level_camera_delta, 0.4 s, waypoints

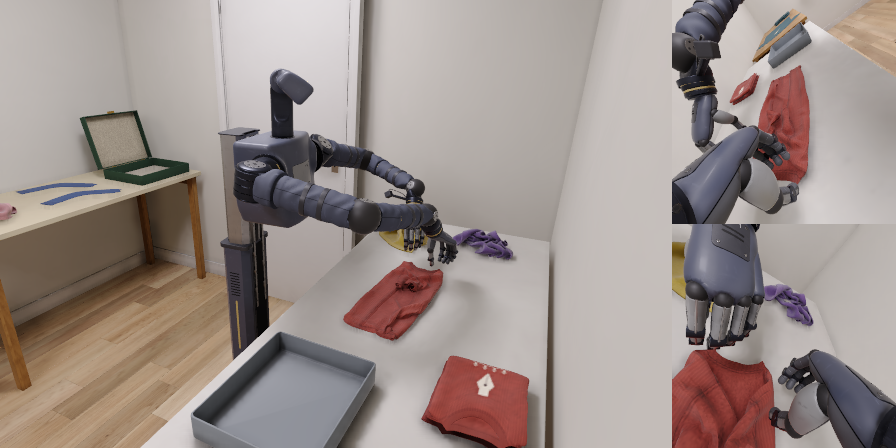R 362 658 1359, -1 100 0, 78 1 63, 34, tips 15 22 124, 21 71 125, 4 72 125, -13 72 122, -27 73 109. L 282 661 1496, -1 100 -5, 14 5 99, 34, tips 15 -23 124, 21 -71 125, 4 -71 126, -13 -72 122, -28 -74 109. Base. Camera 742, 1 36 93, 100 -2 0

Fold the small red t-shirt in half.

R533541562500490499499t500500500i500500500l500500500 L510537487498529499501t500501500i500500500m500500500r500500500l500500500 B500500500
